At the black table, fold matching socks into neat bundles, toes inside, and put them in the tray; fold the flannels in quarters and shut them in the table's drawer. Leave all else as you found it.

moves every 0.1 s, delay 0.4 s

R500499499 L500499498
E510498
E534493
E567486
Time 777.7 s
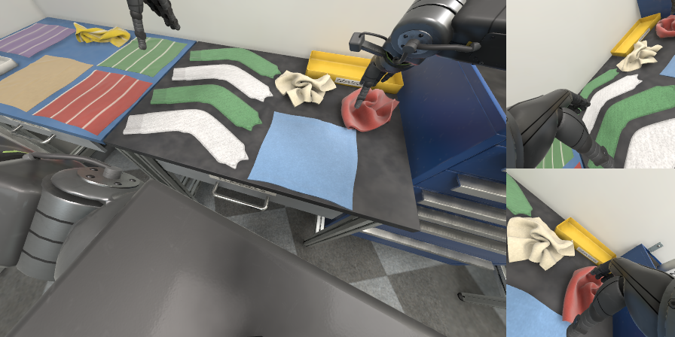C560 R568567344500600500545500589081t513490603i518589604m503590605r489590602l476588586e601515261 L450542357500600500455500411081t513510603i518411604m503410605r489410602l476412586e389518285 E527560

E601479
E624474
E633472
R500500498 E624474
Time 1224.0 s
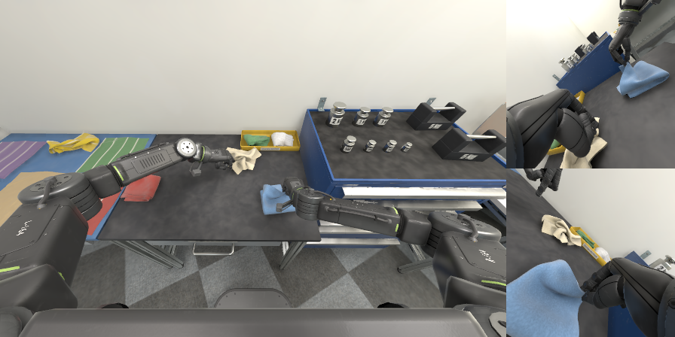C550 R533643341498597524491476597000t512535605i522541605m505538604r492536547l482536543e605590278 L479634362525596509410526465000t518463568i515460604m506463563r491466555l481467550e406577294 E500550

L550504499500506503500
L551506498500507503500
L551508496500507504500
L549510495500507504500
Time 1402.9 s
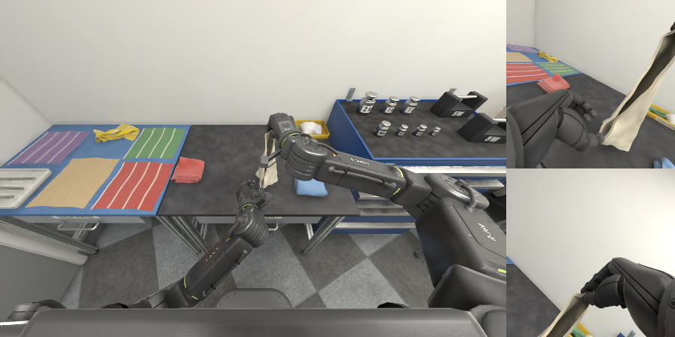C550 R513580356485574565484433573000t512533605i519541605m507544607r491536547l481535543e597578293 L503625336551553567580500439027t513480604i520441605m505441605r492466555l482467550e445628245 E500550

L499504510
L499504509
L499505507
L498506506
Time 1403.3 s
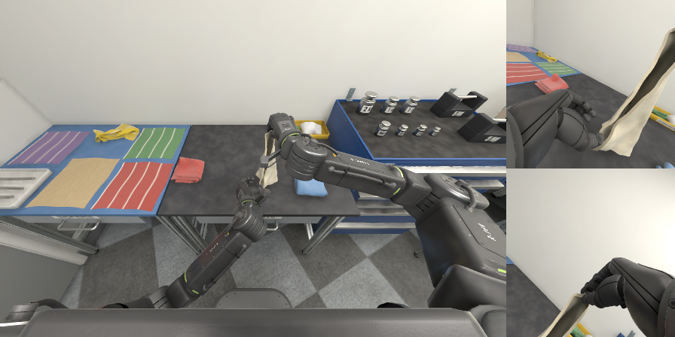C550 R513580356485574565484433573000t512533605i519541605m507544607r491536547l481535543e597578294 L502626339551553567580500439027t513480604i520441605m505441605r492466555l482467550e446627247 E500550

L498505505
hold
hold
hold
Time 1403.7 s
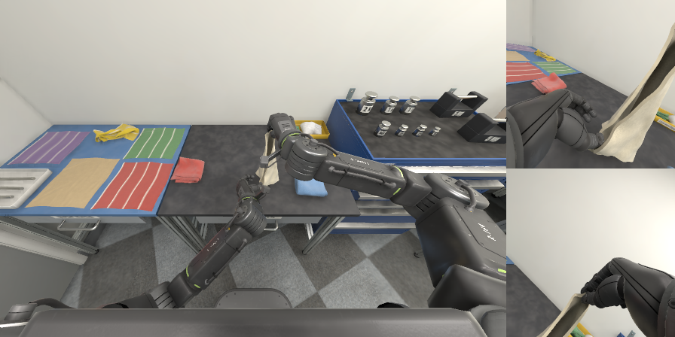C550 R513580356485574565484433573000t512533605i519541605m507544607r491536547l481535543e597578293 L502628342551553567580500439027t513480604i520441605m505441605r492466555l482467550e446627248 E500550

hold
hold
hold
hold
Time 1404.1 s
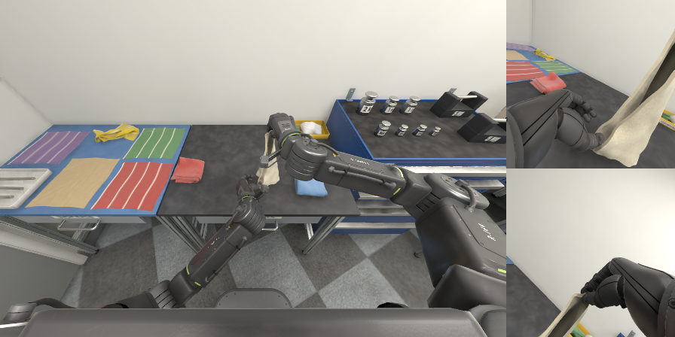C550 R513580356485574565484433573000t512533605i519541605m507544607r491536547l481535543e597578293 L502629343551553567580500440027t513480604i520441605m505441605r492466555l482467550e446627249 E500550

hold
hold
hold
hold
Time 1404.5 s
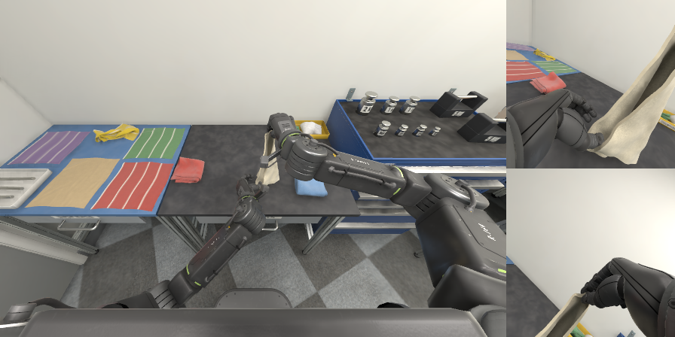C550 R513580356485574565484433573000t512533605i519541605m507544607r491536547l481535543e597578293 L502629343551553567580500440027t513480604i520441605m505441605r492466555l482467550e446627249 E500550

hold
hold
hold
hold
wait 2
